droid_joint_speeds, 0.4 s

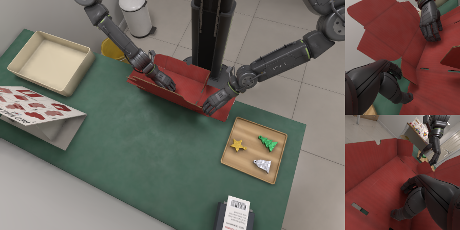R joints 66 32 -119 91 85 -17 -31, 393 -47 15, 0 -1 -100, 6 100 -1, 53, tips 13 7 105, 18 72 105, 3 72 105, -10 72 102, -23 74 92. L joints 35 61 -81 106 17 -19 43, 429 188 54, 13 -10 -99, -76 63 -17, 44, tips 12 -11 104, 17 -67 106, 3 -68 105, -10 -68 102, -23 -70 92. Torso joints 847. Base. Camera 778 244 869, -29 -22 -93, -40 91 -9

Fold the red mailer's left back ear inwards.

[0.00, 0.00, 0.00, 0.00, 0.00, 0.00, 0.00, 0.29, 0.000, 0.000, 0.000, 0.000, 0.000, 0.000, 0.000, 0.000, 0.000, 0.000, 0.000, 0.000, 0.000, 0.000, 0.000, -0.47, -0.22, 0.42, 0.27, -0.63, -0.56, 0.52, 0.45, 0.000, 0.000, 0.000, 0.001, 0.000, -0.003, 0.000, 0.000, 0.000, 0.000, 0.000, 0.000, 0.000, 0.000, 0.000, -0.001, 0.000, 0.000, 0.000]
